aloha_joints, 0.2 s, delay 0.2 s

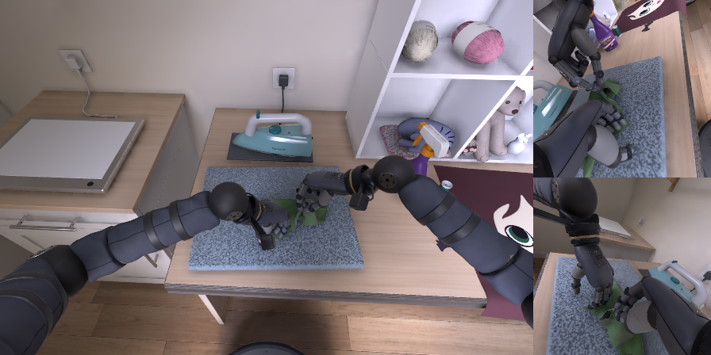R joints 30 43 -41 109 72 -58 -5, 474 -98 845, -12 28 -95, 64 75 14, 0, tips 16 44 122, 23 56 125, 5 55 125, -10 43 56, -22 41 51. L joints 41 26 -67 108 43 -69 18, 424 -14 782, -12 4 -99, -59 80 10, 35, tips 15 -22 124, 21 -72 126, 4 -72 125, -13 -72 121, -28 -75 109. Torso joints 671. Base. Head 0 50. Camera 127 0 1378, 64 0 -77, 0 -100 0
[0.717, 0.457, -1.171, 1.892, 0.749, -1.198, 0.311, 0.36, 0.015, -0.022, 0.124, 0.021, -0.072, 0.126, 0.004, -0.072, 0.125, -0.013, -0.072, 0.121, -0.028, -0.075, 0.109, 0.527, 0.751, -0.718, 1.901, 1.264, -1.010, -0.095, 0.00, 0.016, 0.044, 0.122, 0.023, 0.056, 0.125, 0.005, 0.055, 0.125, -0.010, 0.043, 0.056, -0.022, 0.041, 0.051, 0.671, 0.000, 0.000, 0.000, 0.000, 0.874]

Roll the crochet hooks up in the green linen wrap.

[0.707, 0.488, -1.166, 1.917, 0.755, -1.193, 0.307, 0.37, 0.015, -0.022, 0.124, 0.021, -0.072, 0.126, 0.004, -0.071, 0.125, -0.013, -0.072, 0.121, -0.028, -0.074, 0.109, 0.531, 0.752, -0.737, 1.936, 1.219, -1.016, -0.100, 0.00, 0.018, 0.063, 0.114, 0.021, 0.044, 0.121, 0.005, 0.045, 0.120, -0.010, 0.043, 0.056, -0.021, 0.041, 0.052, 0.671, 0.000, 0.000, 0.000, 0.000, 0.872]
